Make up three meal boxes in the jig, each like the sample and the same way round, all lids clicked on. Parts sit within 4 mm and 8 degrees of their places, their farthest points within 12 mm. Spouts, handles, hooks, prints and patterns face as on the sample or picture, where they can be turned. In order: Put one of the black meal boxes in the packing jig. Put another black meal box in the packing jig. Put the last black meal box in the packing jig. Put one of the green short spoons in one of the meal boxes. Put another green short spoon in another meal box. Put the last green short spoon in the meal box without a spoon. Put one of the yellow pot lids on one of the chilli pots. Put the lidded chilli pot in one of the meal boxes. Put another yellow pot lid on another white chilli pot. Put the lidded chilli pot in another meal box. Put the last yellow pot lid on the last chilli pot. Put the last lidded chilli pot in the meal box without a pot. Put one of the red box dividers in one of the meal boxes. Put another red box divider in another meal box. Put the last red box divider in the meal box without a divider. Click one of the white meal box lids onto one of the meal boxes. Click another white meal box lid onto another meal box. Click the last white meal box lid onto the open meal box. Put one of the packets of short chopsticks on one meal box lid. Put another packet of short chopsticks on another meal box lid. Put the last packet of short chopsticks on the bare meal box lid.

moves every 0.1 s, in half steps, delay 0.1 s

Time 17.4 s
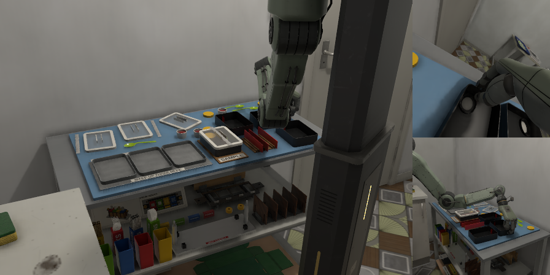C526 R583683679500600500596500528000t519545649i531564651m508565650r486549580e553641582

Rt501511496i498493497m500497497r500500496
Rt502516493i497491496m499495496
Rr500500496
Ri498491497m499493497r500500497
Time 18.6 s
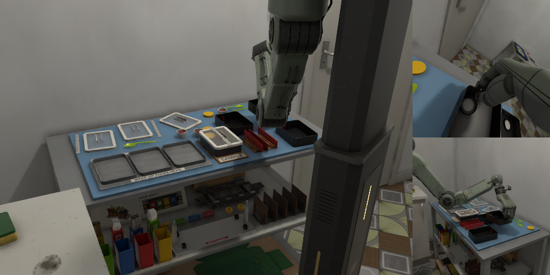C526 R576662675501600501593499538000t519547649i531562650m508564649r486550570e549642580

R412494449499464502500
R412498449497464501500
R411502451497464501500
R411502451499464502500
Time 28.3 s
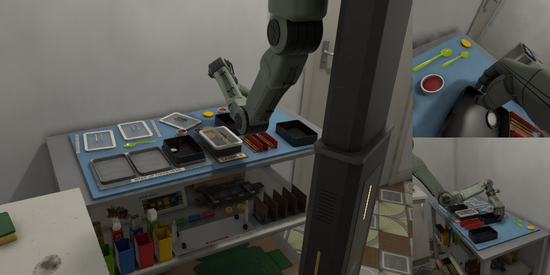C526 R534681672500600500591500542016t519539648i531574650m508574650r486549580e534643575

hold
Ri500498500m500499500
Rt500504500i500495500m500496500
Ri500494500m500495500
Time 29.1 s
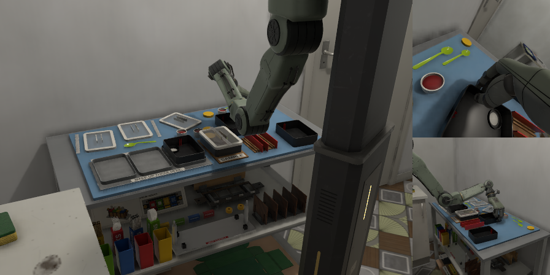C526 R534683672500600500591500542003t520544648i531565650m508567650r486549580e534643575

Rt500504500m500496500
Rt500504499i499496499m500499499r500500499
Rt501510496i498494497m500497497r500500497
Rt502515494i498491496m500494496r500500496
Ri498492497
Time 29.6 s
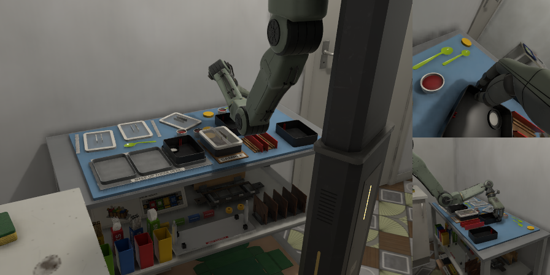C526 R534683672500600500591500542000t519546649i531563651m508564650r486549579e534643575

Rm499493497r500500497
Rr500500497
Ri498492497r500500497
Rr500501497
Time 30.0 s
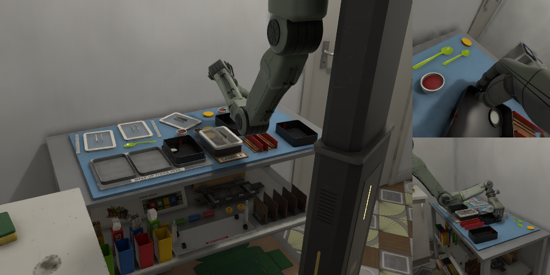C526 R534683672500600500591500542000t519546648i531562650m508564649r486549574e534643575

R500482500r500501497
R500460500
R498438496500498500500r500501497
R495422493499494502500
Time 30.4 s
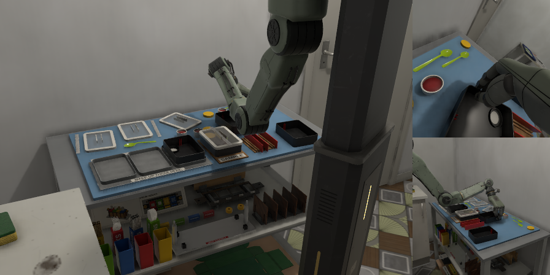C526 R534679672500600500591500542000t519546648i531562650m508564649r486550571e534643576

R482426483497484501500
R471440470498474499500r500501498
R463464460498468499500
R460482458500464500500
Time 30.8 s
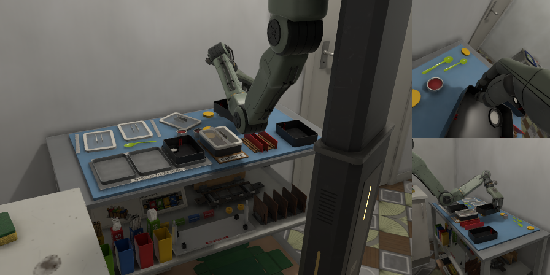C526 R530662667500600500584500555000t519546648i531562650m508564649r486551568e532644573

R458496457500462500500
R460500458500462500500
R460500458500464500500
R460500458499464502500
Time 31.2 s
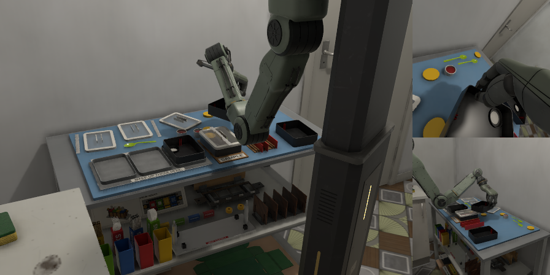C526 R522661659500600501567499574000t519546648i531562650m508564649r486551567e533648565

R459500455497462501500
R461500456498462499500
R460500458500464500500
R460498458499464502500
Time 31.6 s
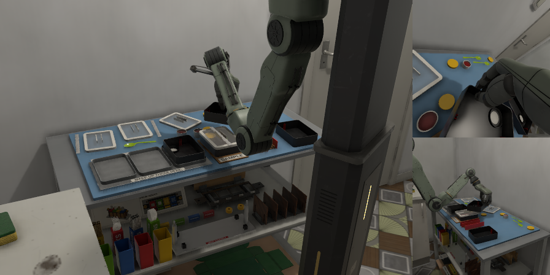C526 R512661648501600500540499592000t519546648i531562650m508564649r486551567e535653554

R460498458499464502500
R460500458499462502500
R460500458499462502500
R461500456499464502500
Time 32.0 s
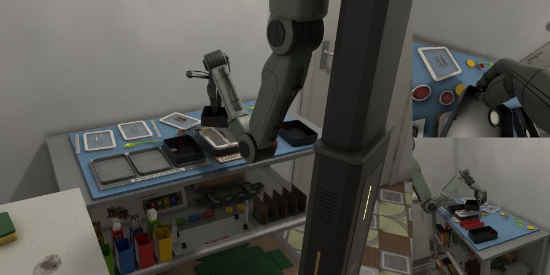C526 R504661640500600501516499599000t519546648i531562650m508564649r486551567e536655549

R459498455500464500500
R460498458500462500500
R460500458497462501500
R460500458497464501500
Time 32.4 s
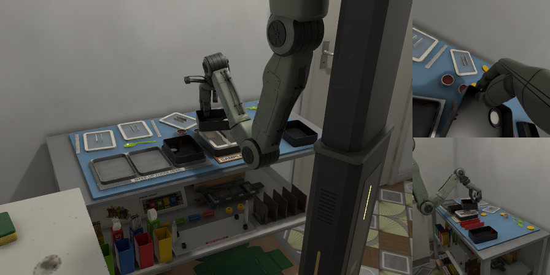C526 R495660630501600501488499599000t519546648i531562650m508564649r486551567e538657543

R460500458499464502500
R461500456499462502500
R461500456499462502500
R460498458499464502500
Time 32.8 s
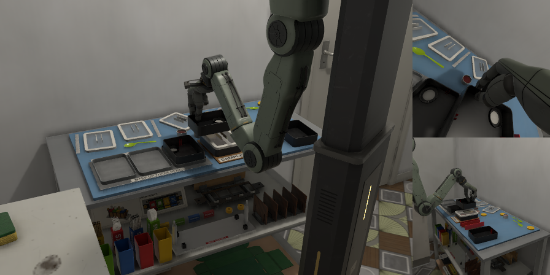C526 R485660619500600501457500590000t519546648i531562650m508564649r486551567e540658539

R460498458500464500500
R460500458500462500500
R460500458497462501500
R460498458497464501500
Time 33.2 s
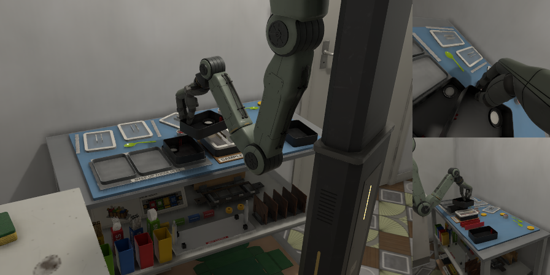C526 R475660610500600501433499574000t519546648i531562650m508564649r486551567e539658538

R460498458499464502500
R460500458499462502500
R460500458500462500500
R460500458498464499500
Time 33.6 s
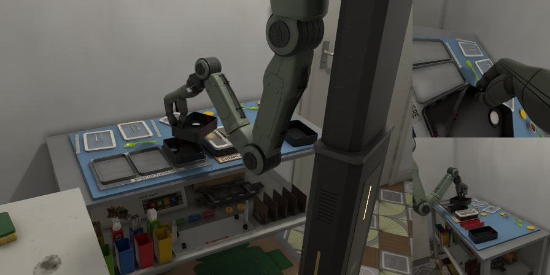C526 R468660602500600501417499555000t519546648i531562650m508564649r486551567e538658538

R460498458497464501500
R460498458499462502500
R460500458499462502500
R460498458499464502500
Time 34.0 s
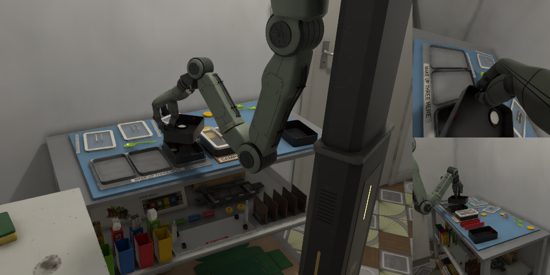C526 R458660592500600501404500529000t519546648i531562650m508564649r486551567e535657540

R460498458500464500500
R460500458500464500500
R460500458497464501500m500495498
R461500456497462501500
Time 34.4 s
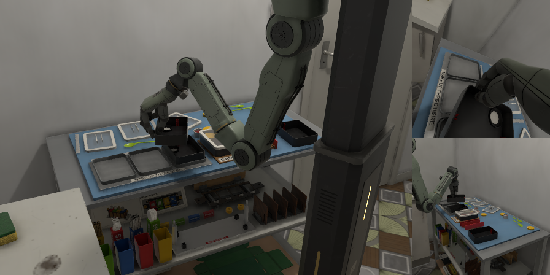C526 R449660583500600501400500501000t519546648i531562650m508564649r486551567e530656542

R460504458500462500500
R460514458500464500500
R463532460499466502500
R469550466499470502500
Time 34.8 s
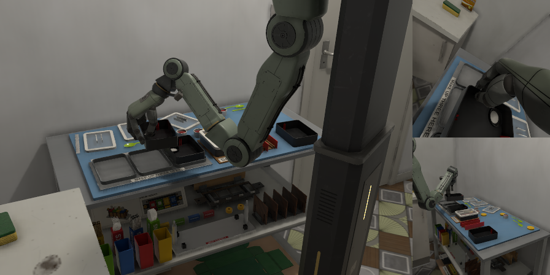C526 R439662572500600501405500470000t519546648i531562650m508564650r486551567e523654543

R478554478499482502500
R492548491500494500500
R499530497500498500500
hold
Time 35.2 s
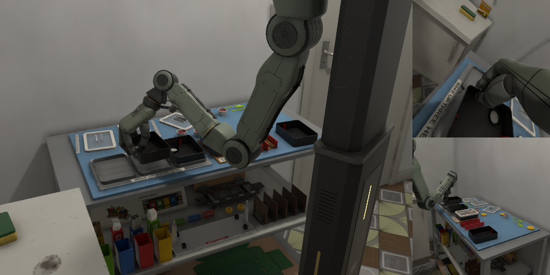C526 R435672568500600500409500459000t519546648i531562650m508564650r486551567e524654542

R501500503
hold
R500500500
R501504498498504503500
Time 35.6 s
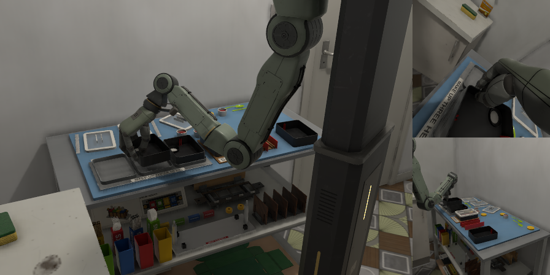C526 R436673568500600500409500458000t519546648i531562650m508564650r486551567e524654541

R501508498495508504500
R501510498495510504500
R501510498495508504500
R499514502498506503500
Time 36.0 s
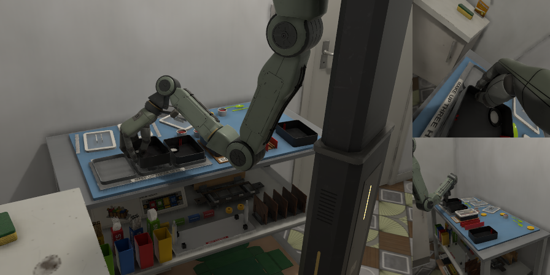C526 R436675568497600497407496463000t519546648i531562650m508564650r486551567e527655539

R501518505
R501522503505500499500
R499524497507500495500
R498518496507500495500m499494497
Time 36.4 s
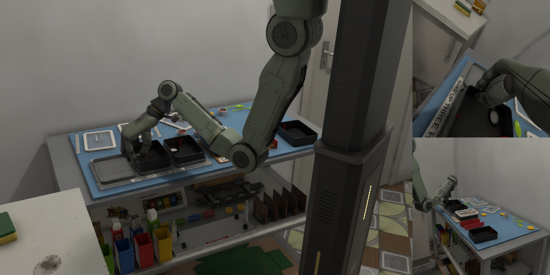C526 R436679568496600498406496465000t519546648i531562650m508564650r486551567e529656539

hold
hold
Rt502512496i498494498m499495498
Rt501505499i499498499m500498499
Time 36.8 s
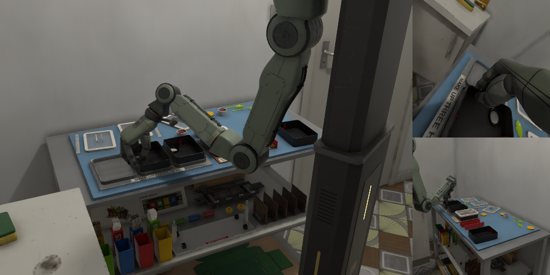C526 R435681568498600501406499465000t519546648i531562650m508564649r486551567e529656538

Rt500499500i500501500m501500500
Rm500501500
Rt500499500i500501500m500501500
Ri500501500m500502500
Rt500498500i500502500m500503500
Rt500494500i500507500m500508500r500499502
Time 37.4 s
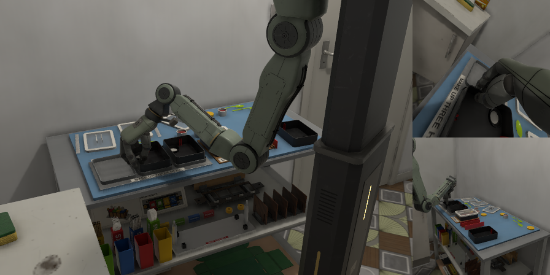C526 R435681568498600501406499465001t519544648i531564650m508565649r486551567e529656538

Rt500493500i500509500m500509500r500499506
Rt500496500i500509500r500499508
R500500500t501500500m500502500r500499507
Ri501507501m500499501r500499506
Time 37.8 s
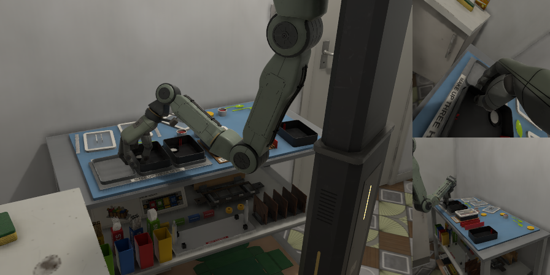C526 R436681568498600501406499465015t519538648i530569649m508574649r486550574e529656538

Rr500499505
Rt500501500i501506501r500499503
Ri501506502
R498500499i501506502
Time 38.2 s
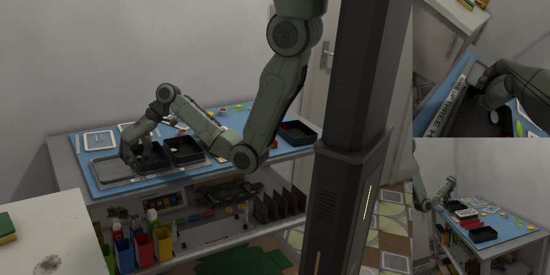C526 R436681568498600501406499465013t520539648i530571649m508573650r486549579e529656538

R498484499i501507502
R500466500
R508444502500504500500i500498500
R518430508498510499500t500499500m500501499
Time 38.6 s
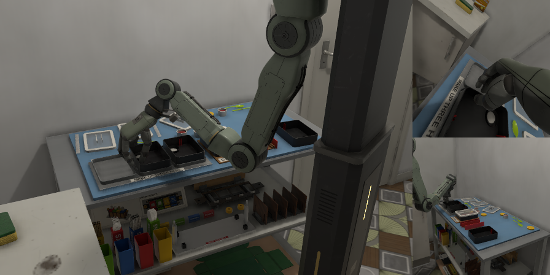C526 R436676568498600501406499465016t520540648i531578651m508573650r486548579e528656539

R538444518498520499500
R555470525500530500500m500501500
R565488528500536500500
R567496528500536500500
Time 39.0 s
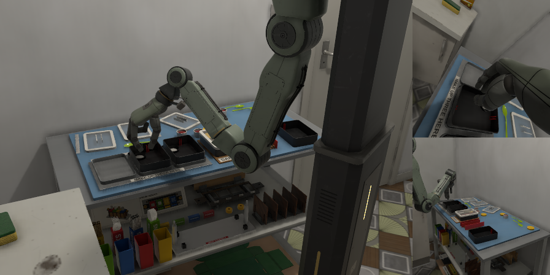C526 R445666572498600501402498482016t520539648i531574650m508574650r486548579e530656539

R566500529499536497500
R566502529499536497500
R566502529501536498500
R566500529501536498500
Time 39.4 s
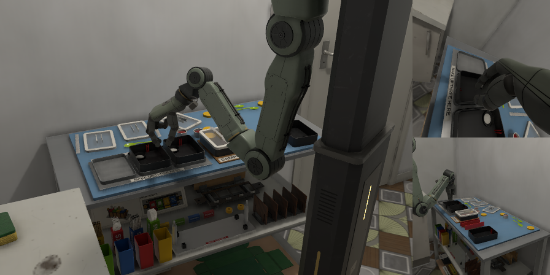C526 R460665579498600501401498510016t520539648i531574650m508574650r486548579e540659533

R566500529501536498500
R566502529501536498500
R566502529501536498500
R566500529498536499500
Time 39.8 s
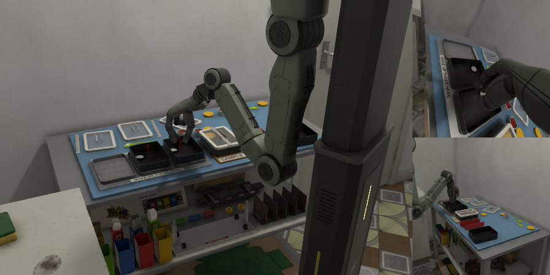C526 R474665585499600501407498537016t520539648i531574650m508574650r486548579e548660526

R566500529498536499500
R565500531501538498500
R565500531501538498500
R566500529501536498500
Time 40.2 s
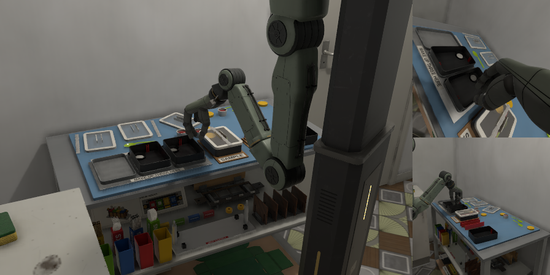C526 R489665592499600501421498562016t520539648i531574650m508574650r486548579e553660519

R566502529501536498500
R566502529499536497500
R565500531499536497500
R565500531501536498500
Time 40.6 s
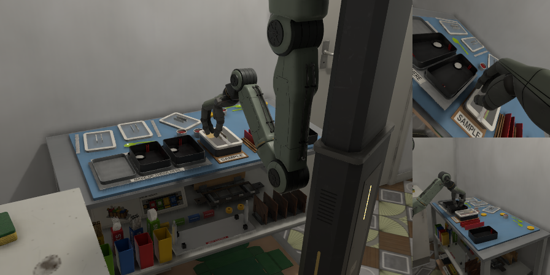C526 R505665599499600501444499583016t520539648i531574650m508574650r486548579e555659514

R566500529501536498500
R566500529499536497500
R568502530499536497500
R567502532501536498500
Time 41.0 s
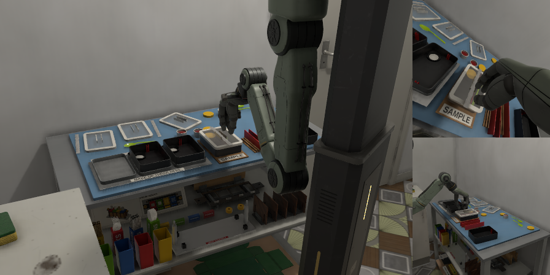C526 R518665605499600500465499594016t520539648i531574650m508574650r486548579e554659512

R565500531501536498500
R565500531499538497500
R566500529499538497500
R566500529501536498500
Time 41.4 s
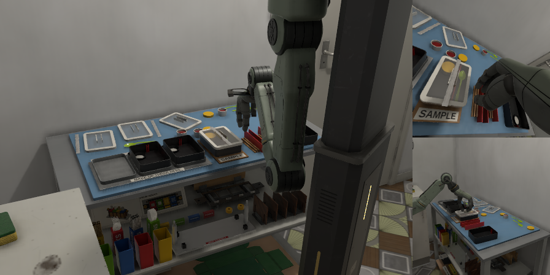C526 R535665612500600500497500600016t520539648i531574650m508574650r486548579e552659514

R565500531501536498500
R565500531499536497500
R567502532499536497500
R567500532501536498500
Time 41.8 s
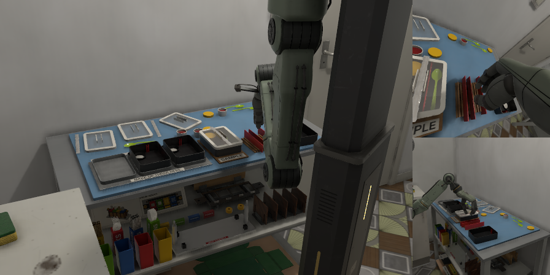C526 R548664618500600500520500598016t520539648i531574650m508574650r486548579e551660518

R565500531501536498500
R565500531499536497500
R565500531498538499500
R567500532500538500500
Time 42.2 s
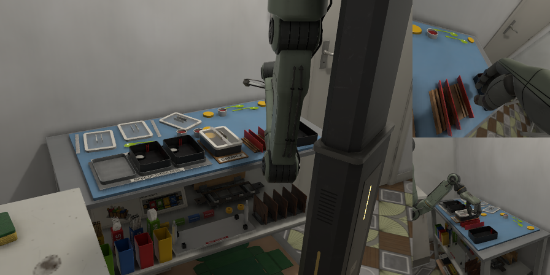C526 R564664625500600500550500587016t520539648i531574650m508574650r486548579e551660529

R567500532501536498500
R565500531499536497500
R566500529499536497500
R566500529501536498500
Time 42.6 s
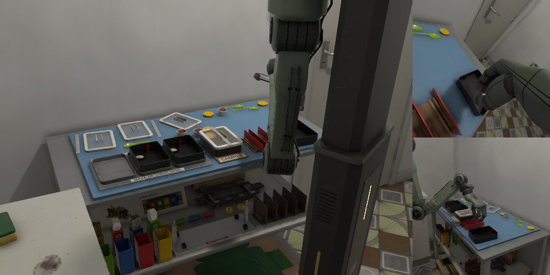C526 R579664631500600500572500570016t520539648i531574650m508574650r486548579e553658539

R565498531501536498500
R565498531501536498500
R565504531500536500500
R562510529498534499500
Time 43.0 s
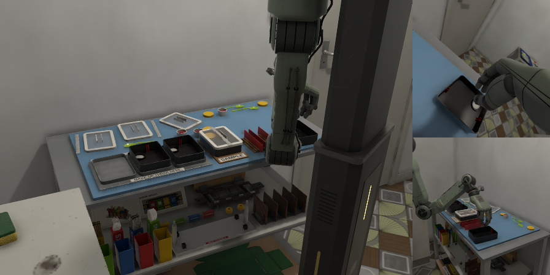C526 R592664637499600500586500550016t520539648i531574650m508574650r486548579e555657547

R547518523499526497500
R527526513501514498500
R510520503501506498500
hold
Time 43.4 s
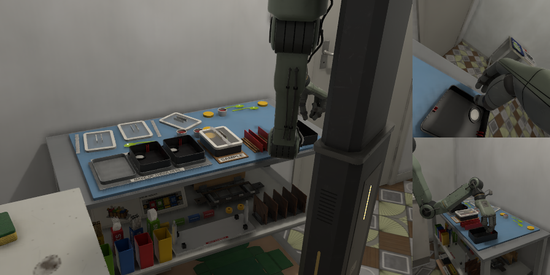C526 R601669641499600500594501535016t520539648i531574650m508574650r486548579e558654554

R500500500
hold
R500502500
R500510500
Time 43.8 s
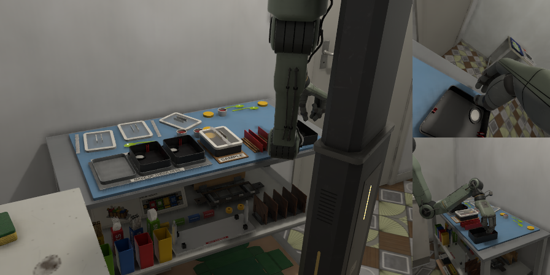C526 R601669641500600500594500535016t520539648i531574650m508574650r486548579e558655554

R498524499
R498532499
R500532500
R500532500
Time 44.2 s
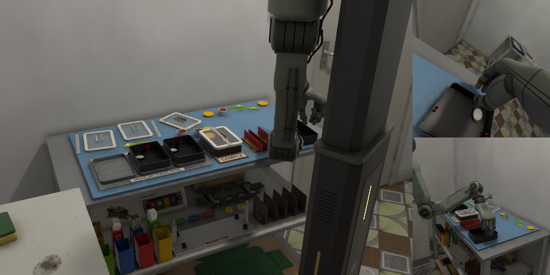C526 R601675641500600500594500535016t520539648i531574650m508574650r486548579e557655552

R500532500
R500530500
R500524500
R500516500
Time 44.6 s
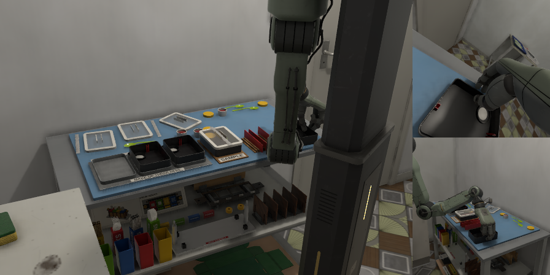C526 R601682641500600500594500535016t520539648i531574650m508574650r486548579e557656548

hold
hold
Ri500497499m500499500
Rt500503500i500494499m500495500
Rt500504500i500494500
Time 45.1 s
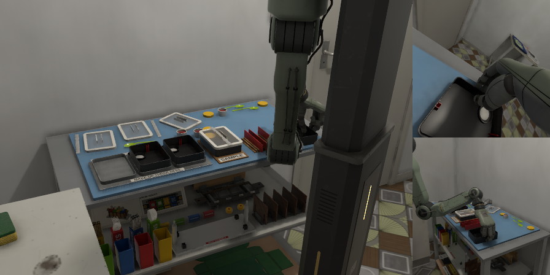C526 R601683641500600500594500535015t520539648i531573650m508573650r486548579e557656548

Ri500496500m500495500
Rt500504500i500495500m500495500
Rt500503500i500495500m500495500
Rt500504500i500495500m500495500
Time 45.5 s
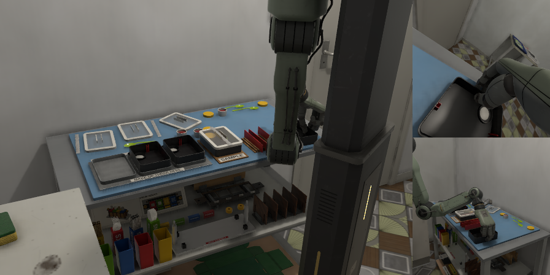C526 R601683641500600500594500535004t520544648i531566650m508567650r486548579e557656548

Rt500504500m500496500
Rt500501499i499498499m500499499
Rt500507498i498496499m499497498r500500499
Rt501512495i498494497m499495496r500500496
Rt501515495i498493497m499494497
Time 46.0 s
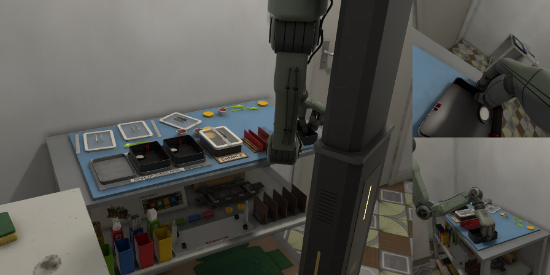C526 R601683641500600500594500535000t519546648i530563650m508563649r486548578e557656548

Ri499492497m500493497r500500496
Rr500500497
Rr500500497
Rr500501497
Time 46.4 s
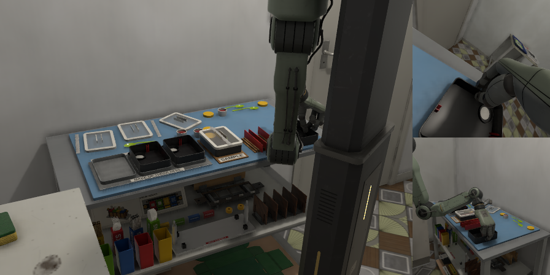C526 R601683641500600500594500535000t520546648i531562650m509563650r486549574e557656548

hold
Ri498494498r500501497
R500484500
R498462499t502514495r500501497
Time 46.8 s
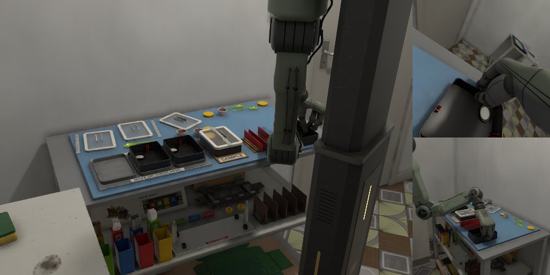C526 R601681641500600500594500535000t520546648i531562650m509563650r486550570e557656548

R496438500500498500500
R490422497499496502500
R474424489499488502500i498493497r500501499
R451436481500478500500
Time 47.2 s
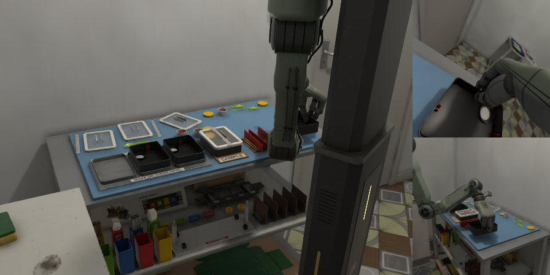C526 R599668641500600500593500537000t520546648i531562650m509563650r486551568e557655552

R434462474498470499500
R425484470498464499500
R420496467499462502500
R420500467499462502500
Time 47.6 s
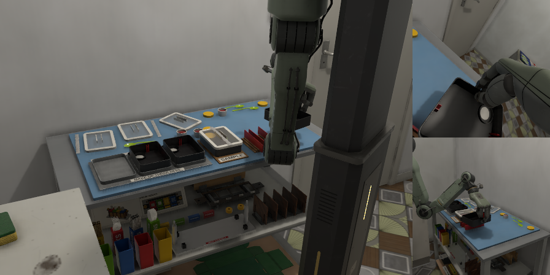C526 R584661635501600500581499558000t520546648i531562650m509563650r486551567e554656548

R421502468499462502500
R421500468499462502500
R420500467499464502500
R420502467499464502500
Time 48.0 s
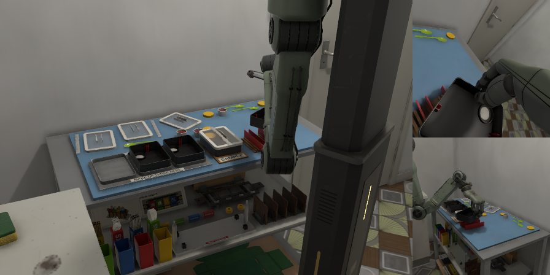C526 R565661627501600500559499581000t520546648i531562650m509563650r486551567e551659534

R419502469499462502500
R419500469499462502500
R421500468499462502500
R420500467499462502500
